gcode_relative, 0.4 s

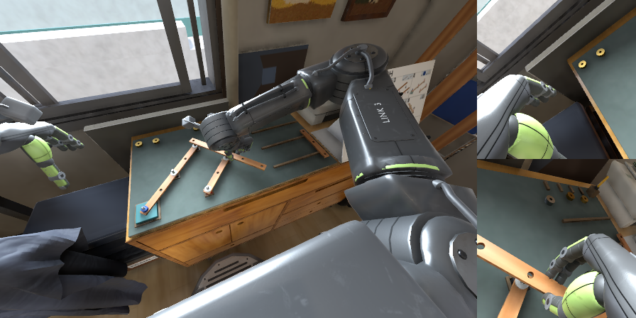R 437 -144 71, 3 2 -100, 67 -74 0, 16, tips 15 30 124, 24 61 125, 6 61 125, -9 40 59, -20 38 54. L 440 252 206, 0 0 -100, -100 0 0, 96, tips 15 12 123, 21 -106 124, 4 -106 125, -13 -107 122, -28 -104 102. Base. Head -21 51. Camera 93 -26 494, 58 -23 -78, -36 -93 0

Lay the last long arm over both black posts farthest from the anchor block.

T1 G91 G1 X-0.5 Y-0.7 Z-10.6 A0.0 B0.0 C0.0 S1.4
